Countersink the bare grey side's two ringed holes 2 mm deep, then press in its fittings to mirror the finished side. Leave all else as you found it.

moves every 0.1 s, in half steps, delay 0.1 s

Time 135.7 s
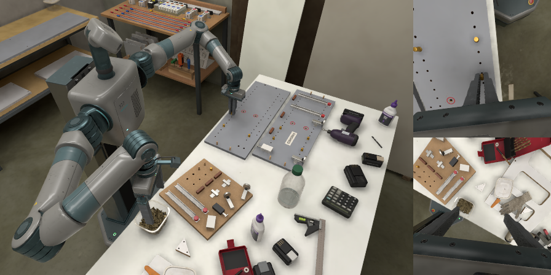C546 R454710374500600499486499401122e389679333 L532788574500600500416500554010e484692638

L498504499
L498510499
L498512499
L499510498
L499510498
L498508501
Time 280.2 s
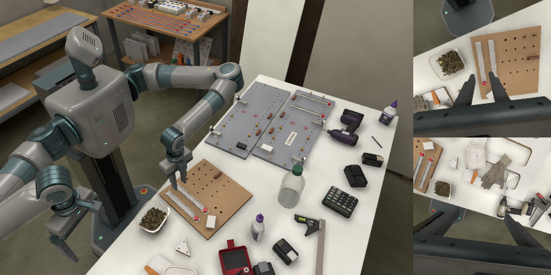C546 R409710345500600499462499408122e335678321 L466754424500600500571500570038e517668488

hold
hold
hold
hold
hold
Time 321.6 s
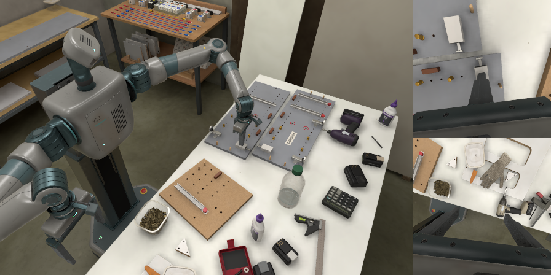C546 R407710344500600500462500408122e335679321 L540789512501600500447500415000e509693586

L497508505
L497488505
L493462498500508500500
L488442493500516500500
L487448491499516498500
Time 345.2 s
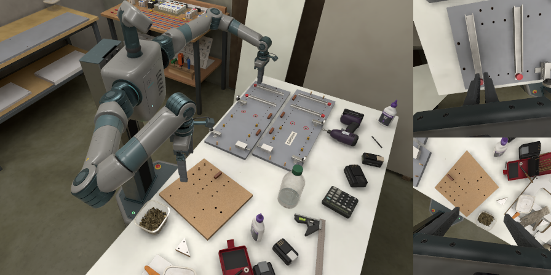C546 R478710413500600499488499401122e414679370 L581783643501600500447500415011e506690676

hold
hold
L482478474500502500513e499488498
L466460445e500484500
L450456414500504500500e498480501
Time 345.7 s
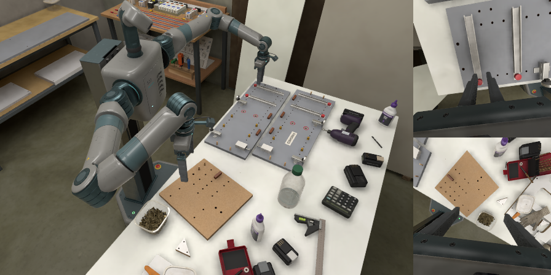C546 R478710413500600499488499401122e414679370 L580782641500600500447500415024e506690676

L437466397500504500500
L432480386500506500500
L431492382
L428498379501504502500
L428500379499504502500e537492469
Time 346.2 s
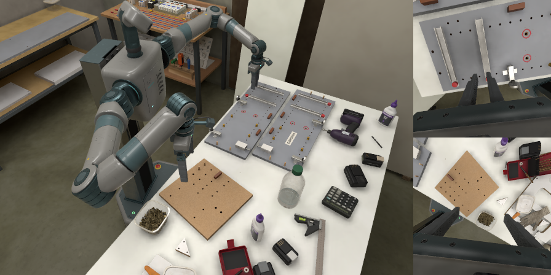C546 R478710413500600499488499401122e414679370 L566776616501600501444501417024e508687675

L428498379499506502500e545490461
L428498379498506501500e548490456
L428498379e556492445
L428498379498504501500e558494441
L428498381498504501500e565492426
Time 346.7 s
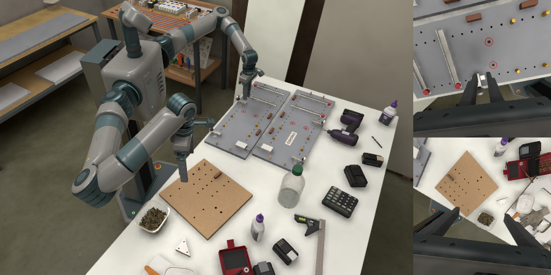C546 R478710413500600499488499401122e414679370 L553776593501600500441501419024e515686668

L428500381499506502500
L428500379
L428500379498506501500
L428498379
L428498381498506501500e565498381
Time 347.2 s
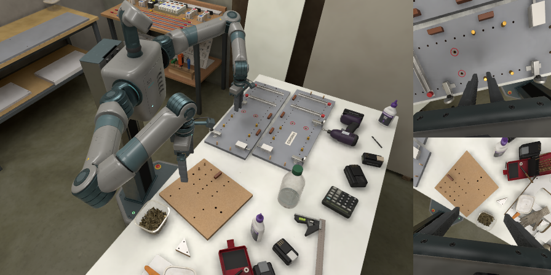C546 R478710413500600499488499401122e414679370 L536776564501600500438501421024e533685646

L428498381e562496369
L428498381500504500500
L428498381500504500500
L428500381498506501500
L428500381
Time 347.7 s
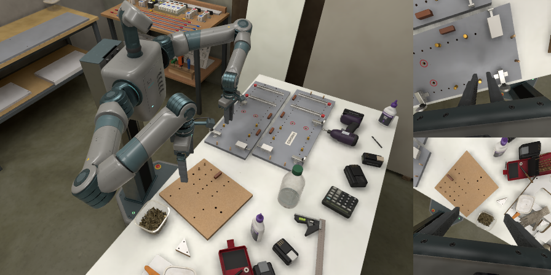C546 R478710412500600499488499401122e414679370 L523776541501600501436501423024e543684622

L428500381498506501500e524506351
L428498381
L428498381498504501500
L429500383498504501500
L429498383498506501500
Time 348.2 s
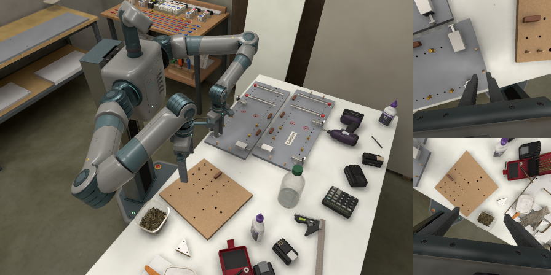C546 R478710412500600499488499401122e414678370 L508776515501600500433501425024e548686590

L429498383
L429498383498504501500e470508361
L429504383498504501500
L432512388498506501500
L440524400
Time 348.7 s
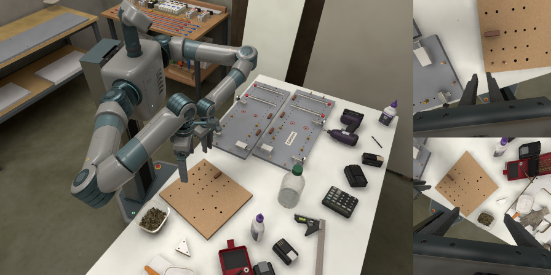C546 R478710412500600499488499401122e414678370 L494777490500600500431501428024e543688559

L450532416498504501500
L463536442
L475534463
L487522483
hold
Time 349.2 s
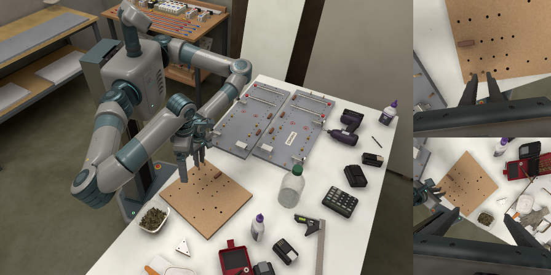C546 R478710412500600500488500401122e414678370 L485784475500600500429500429024e535695541

L498502501
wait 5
L499498504
hold
hold
hold
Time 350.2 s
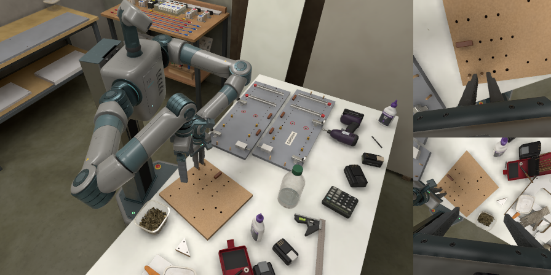C546 R478710412500600500488500401122e414678370 L485785474500600500429500429024e535696540

L499510504
L497520505
L497532505
L497536505
L499532504
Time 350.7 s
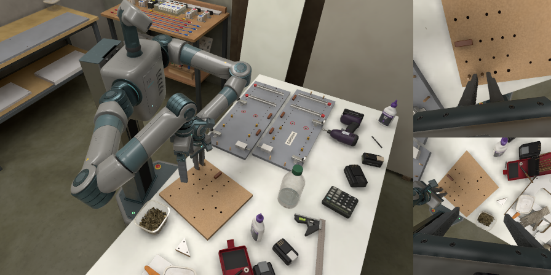C546 R478710412500600500488500401122e414678370 L485789475500600500429500429024e534700540

L499524502
hold
hold
L499500502
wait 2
L499498502500500500476
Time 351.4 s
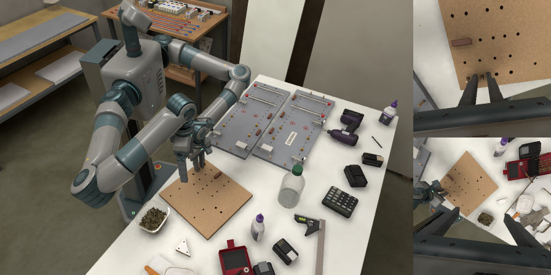C546 R478710412500600500488500401122e414678370 L485793475500600500429500429024e534702540

hold
hold
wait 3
L501492502
L501486502
L501472504
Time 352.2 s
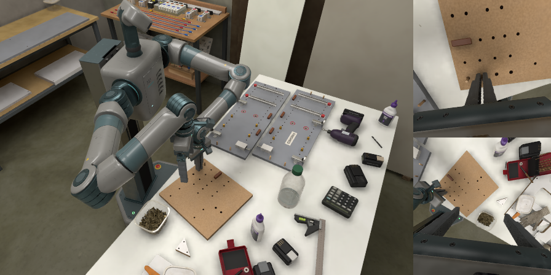C546 R478710412500600500488500401122e414678370 L485793475500600500429500429006e534702540

L500458506
L506440515500498500500
L514426529500494500500
L528424550502490499500e528442550
L540428570502486499500
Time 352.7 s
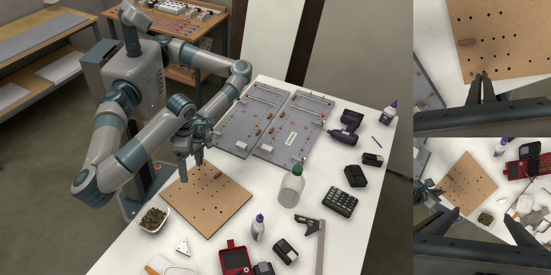C546 R478710412500600500488500401122e414678370 L486783477500600500430500429006e536696543

L551446590500484500500
L559462604500482500500
L566480615500482500500
L570490620502480499500
L570496622502480499500e527490644
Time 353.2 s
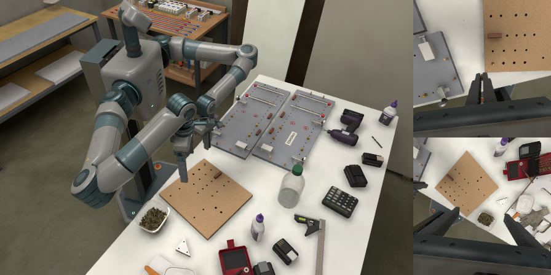C546 R478710413500600500488500401122e414678370 L498772497500600499440499420006e546687570

Re500500500 L571498624502480499500e520488648
L571498624502482499500e507492649
L570500622502482499500e500496651
L572498621500482500500e489490650
Re502496499 L573498623500482500500e478492655
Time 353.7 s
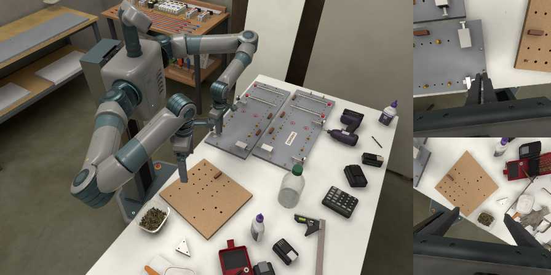C546 R478710412500600500488500401122e414678370 L514772523500600500452500412006e547685602

L571500624500482500500e470494649
L571500624502480499500
L570498622502480499500
L570498622502480499500
L571498624500482500500
